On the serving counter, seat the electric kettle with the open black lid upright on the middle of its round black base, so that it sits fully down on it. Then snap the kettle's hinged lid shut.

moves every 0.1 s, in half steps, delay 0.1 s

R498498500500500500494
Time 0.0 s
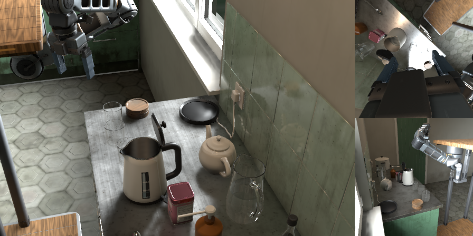C535 R426662538508600503409506541094e452637613

R506494501500502498500
R518488502499504492488
R542480501498508486500
R565472502498514480485e500500514
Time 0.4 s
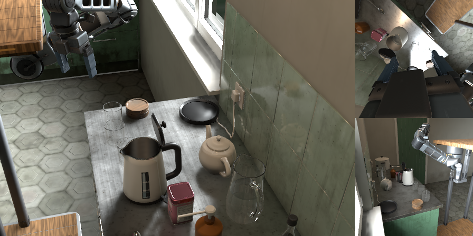C535 R429661539512599503410510543086e452637614

R591468503497520478500e497498527
R614468506497524476494e497498537
R626476508498526480500e499506540
R630488510498528484495e508524535
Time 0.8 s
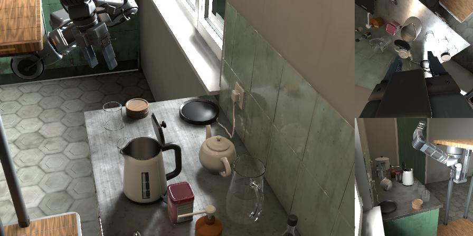C535 R450655539527596497421524556070e451637619

R626508510499528494500e514532531
R622528509500530502496e512528531
R614548510501530510500e517542522
R602568511500530518496e527564509
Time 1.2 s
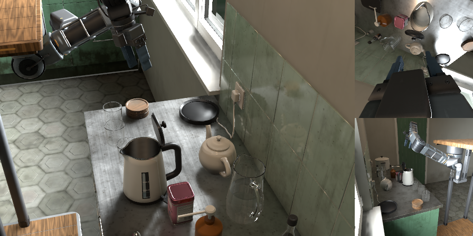C535 R477659541527596491435525571061e453642625

R588586507499530526500e528568500
R573598505500528530497e524558495
R559608507498526532500e523562491
R547616504498526534500e520558485
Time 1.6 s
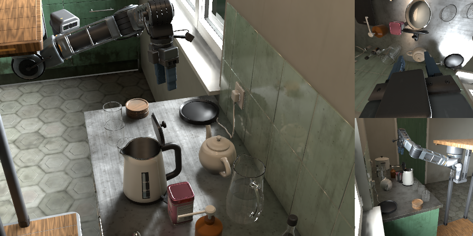C535 R495678543505599488447513584054e459654626

R535620504498524534500e520560479
R526620501496522533500e517552476
R518610502496518529500e513556478
R510592503497514525500e514554470
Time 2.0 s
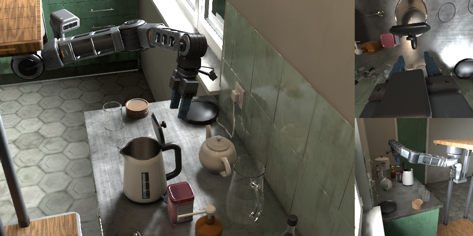C535 R503704544477597487460503592054e463667622

R506568501498510518500e509544475
R504544500499508510500
R500524500499504504500
hold
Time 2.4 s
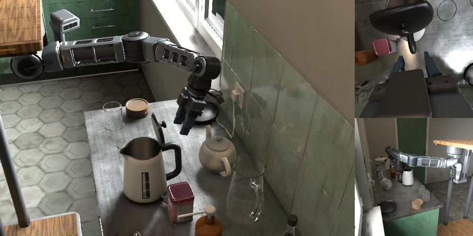C535 R505718544465593488467500594054e465676617

R498498500500500500500
hold
R498496500500500500489
R494502499
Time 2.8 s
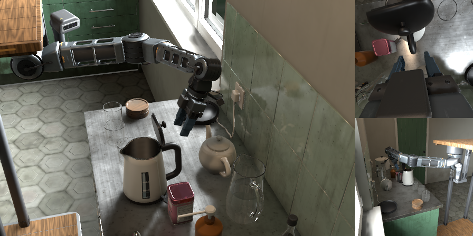C535 R505719544465593488467500594054e465677616

R487512496500500500486
R481528490
R472544485
R470556486
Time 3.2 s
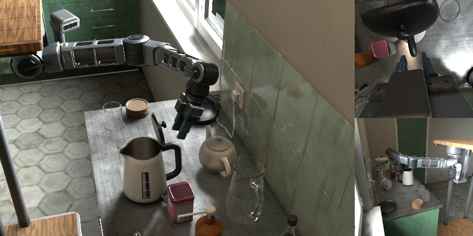C535 R502723542464593487467500594040e465680617

R472562487e501536510
R476564489e501532510
R479564493
R481556494
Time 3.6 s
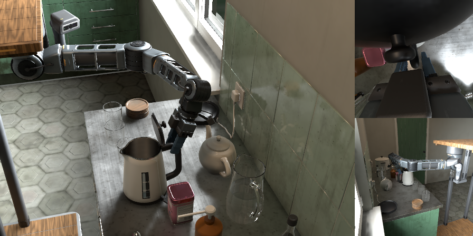C535 R497736540464593488467500594040e465687620

R481550496
R481540496
R483530496
R485520496e502508498
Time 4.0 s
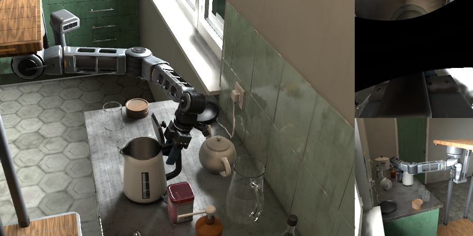C535 R493748538464593487467500594040e465694621

R490510497
R494504499500502498500
hold
hold
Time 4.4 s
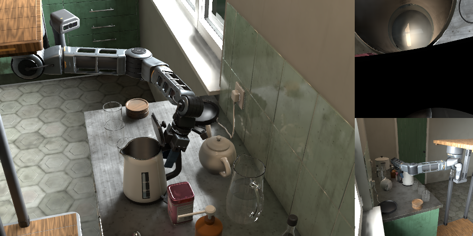C535 R492750538465593487468500595040e465695622

R494504499500500500460
hold
hold
hold
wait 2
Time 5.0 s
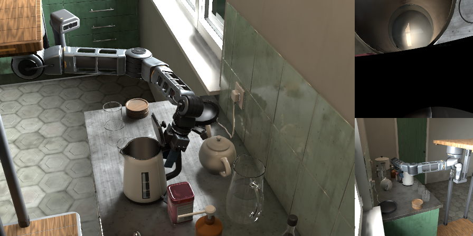C535 R492750538464593487468500595034e465696622

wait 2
R496502499
R496494499
R496484499
R494468499
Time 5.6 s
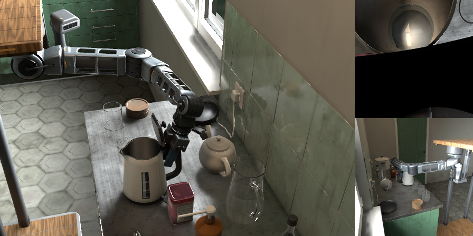C535 R492750538464593487467500595028e465696622

R496452499
R498450500
R498448500496500513500
hold
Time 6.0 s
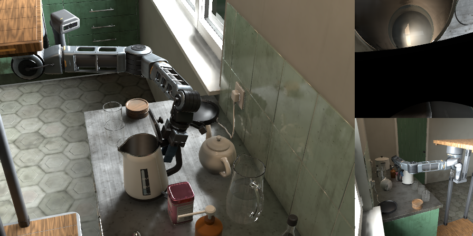C535 R492744538468594489468500595028e465692622

Re500488498
R496488500
hold
Re499514494
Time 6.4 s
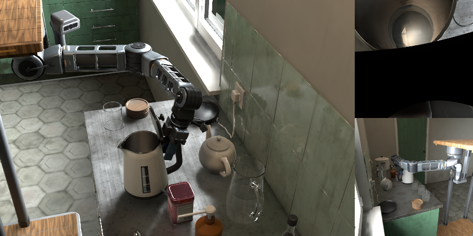C535 R492742538467594488468500595028e465690622

R496486500497500510500e497538492
Re496560486
Re494570487
Re494568485
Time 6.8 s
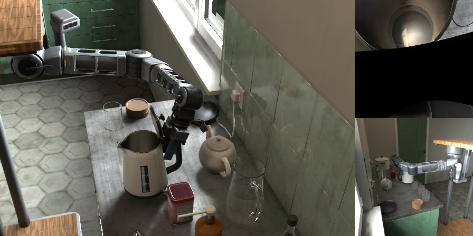C535 R492742538466593489468500595028e465696620

Re489578477
R496486500497500510500e483602462
Re480626452
R492492503496496513500e482584468
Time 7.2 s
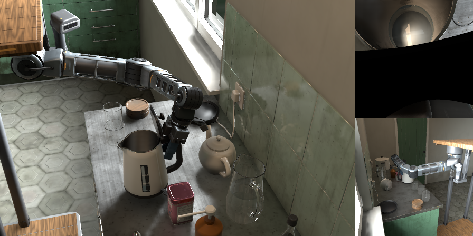C535 R492741537466593489469500595028e464704618

R495482507497494508500e491530493
R493474507497492506500e497504508
R496464513499490506500e500490516
R496456517500486504500e499488520
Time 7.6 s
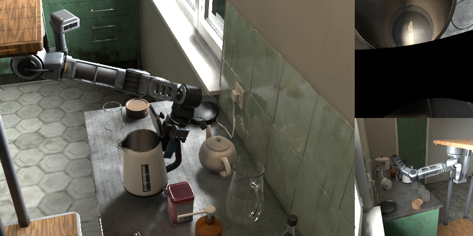C535 R492740539467593486463501593028e462714616

R495450521500482504500
R493442527500476502500
R492438533500472502500
R493436539500470502500
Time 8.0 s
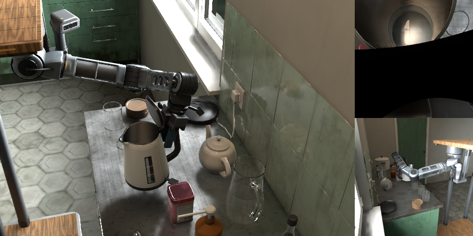C535 R491732544472595484449499586028e462712621

R494434547500468502500
R495438553500464502500
R497442555500464502500
R499450559498464502500
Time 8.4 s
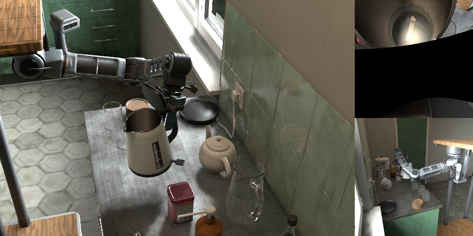C535 R490721554480596481429499570028e461709630

R502456562496464502500
R504466566497464504500
R505470570497464504500
R505474572495464505500
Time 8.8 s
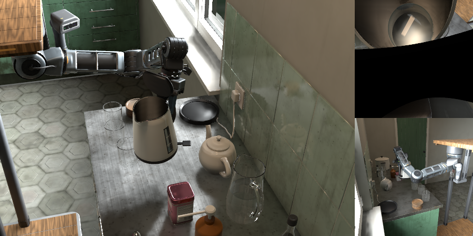C535 R492715568486597479412498548028e459706642

R505478574492464503500
R507482574492466503500
R509482573494464503500
R509484573494464503500
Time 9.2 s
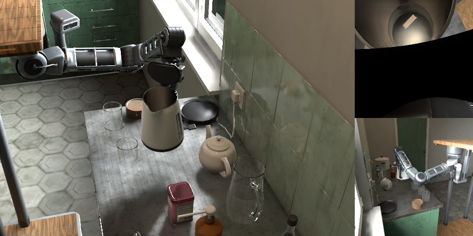C535 R493714584492597476403498523028e453708654

R507484576494464501500
R510484577492464501500
R509484575492464501500e462508553
R509486571492464501500e464506549
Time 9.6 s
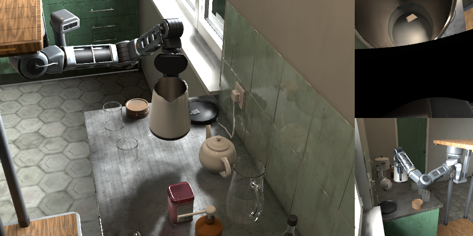C535 R496713600499597475400498495028e447709665

R511486573494464499500
R513488571494464497500
R511490569494464497500
R510494567492464499500
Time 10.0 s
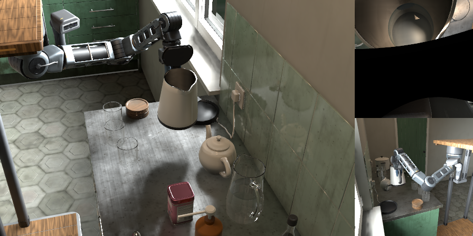C535 R499714616507597477405499468028e440709674

R510496565492464499500
R512502563494464499500
R511504559494464497500
R509508557493464495500
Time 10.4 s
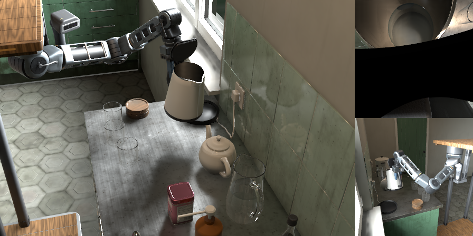C535 R502717630512597480418498443028e434712680

R509510555491464495500
R506516552491466495500e462530521
R506520546493466493500e459524525
R503522542493464491500e458536519
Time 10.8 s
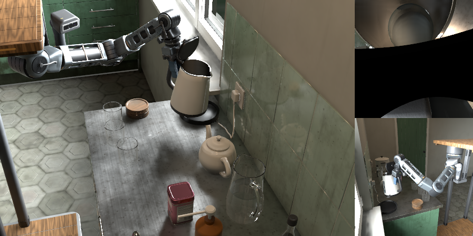C535 R504722642518597482436498423028e428716684

R503524538493464489500
R502526532493468489500
R501526526493470489500e465560496
R499524522492472487500e468564490
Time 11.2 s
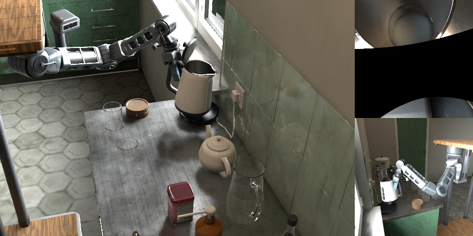C535 R505731650526596486459498409028e421723686

R498520516494476487500e469552494
R500514512495482489500e471538498
R499508508495486491500e476532499
R499500504497488490500e478526501
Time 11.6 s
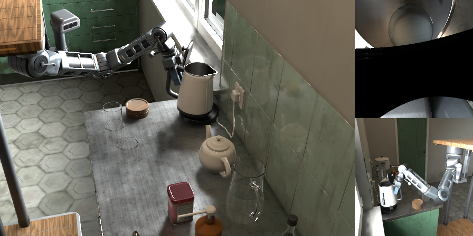C535 R505738654532594490475498403028e417733684

R498496502499492490500
R500490500497496490500
hold
R498486498
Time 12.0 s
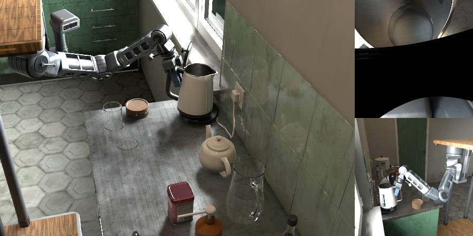C535 R505740655533594490481497402028e415735684

R498486496500500488500
R500486498502500486500
R500484498500500486500
R498484498499500488500
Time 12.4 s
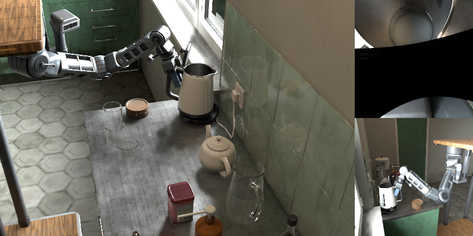C535 R505740655536593492481499402028e414736684

hold
R500486498499500490500
hold
R500486498499500488500
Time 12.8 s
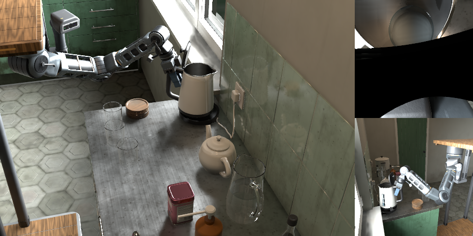C535 R505740655537593492481499402028e414737684

R502486500e497492506
R506488501e499484510
R510492503499500492500e503486506
R513496504
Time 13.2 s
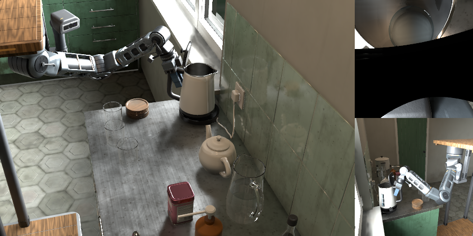C535 R506741655537592492481499402028e413735685

R512500502
R508502501
R502504498499500492500
R500502498
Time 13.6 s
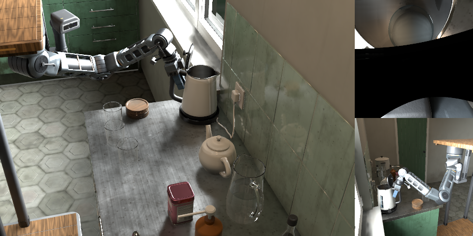C535 R509743656538592492481500402028e414736685

R498500498
R498498498
hold
hold
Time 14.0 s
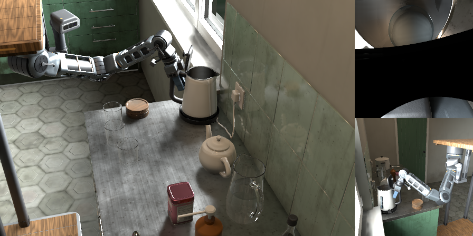C535 R509745656539592491481499402028e413737684

R496486499499500492500
hold
hold
hold
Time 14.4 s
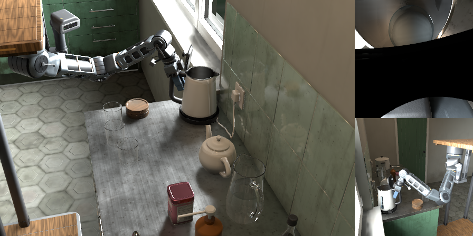C535 R508745656538592491481499402028e412738684

R496486499
hold
hold
hold
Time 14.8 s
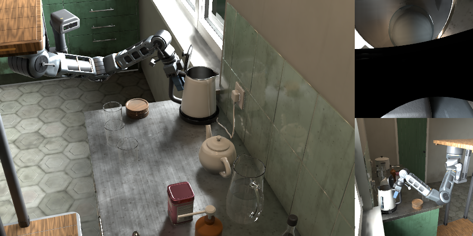C535 R508745656538592491481499402028e412738684

R496486499
hold
hold
hold
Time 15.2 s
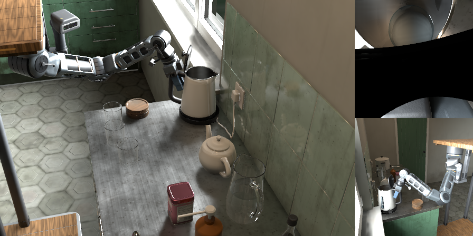C535 R507745656539592491481499402028e412738684

hold
R500496498500500500518
hold
hold
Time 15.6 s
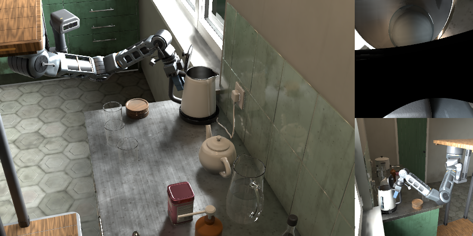C535 R508745656537592492481499402028e413737684

hold
R500496498
hold
hold
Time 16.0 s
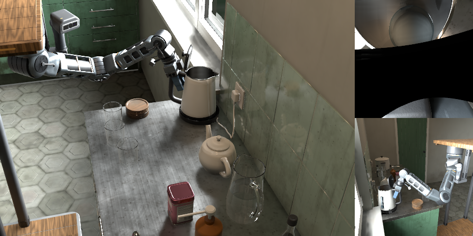C535 R508745656539592491481499402037e412738684

hold
R496494499502500502500
R496486499
R490466501e508492501
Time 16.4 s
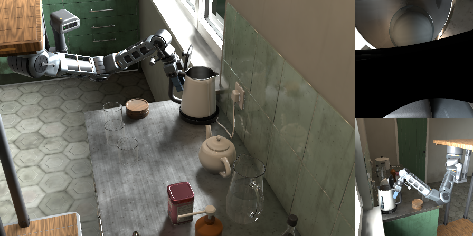C535 R508744656538592492481500402046e412737684

R478440505501498496500e508492499
R472416505503496492480e508486503
R470402506508496487500e513480504
R474394505514494484460e520478499
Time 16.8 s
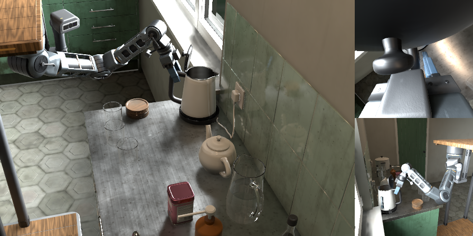C535 R504731658542591495483502402046e414735685

R480390501518490480460e525466503
R493398495518490480460
R511418493516492482461e524446511
R533440492514494484500e514440518
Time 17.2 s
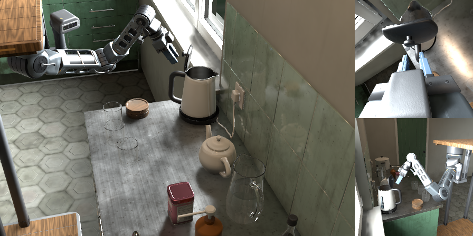C535 R501710658554584508490516402025e418728686

R553462489511494489500e513432521
R567482490505496493500e512428519
R575496487e517430510
R575506489e524448497
